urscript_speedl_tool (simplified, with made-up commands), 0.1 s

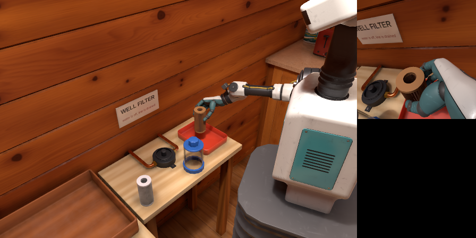R 81 799 1137, -56 66 -49, -66 0 75, 50, tips 15 15 124, 21 81 125, 4 81 125, -13 76 121, -28 77 109. Base. Camera 956, -2 58 81, 100 4 0

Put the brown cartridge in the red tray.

speedl(in_tool([-0.041, -0.003, 0.014, -0.05, 0.03, 0.05]), a=5)
rq_move(162)
set_thumb([0.000, 0.000, 0.000])
set_index([0.000, 0.000, 0.000])
set_middle([0.000, 0.000, 0.000])
set_ring([0.000, 0.000, 0.000])
set_little([0.000, 0.000, 0.000])
set_base([0.000, 0.000, 0.00])
